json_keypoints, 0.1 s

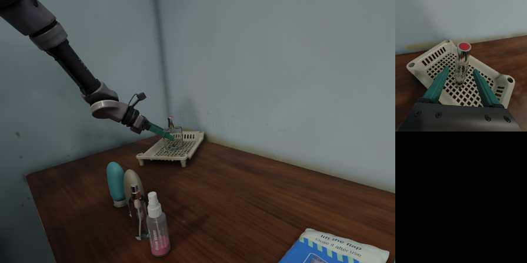R 1008 -250 820, 50 -64 -59, -79 -61 0, 60. Camera 267 -608 1069, 91 30 -29, 29 -95 -8
{"arm": {"points": [948.7, -173.2, 890.7, 1039.8, -225.0, 820.0, 976.9, -274.0, 819.8]}}

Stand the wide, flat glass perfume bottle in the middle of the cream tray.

{"arm": {"points": [928.5, -145.9, 924.4, 1019.4, -197.9, 853.4, 956.3, -246.7, 853.3]}}
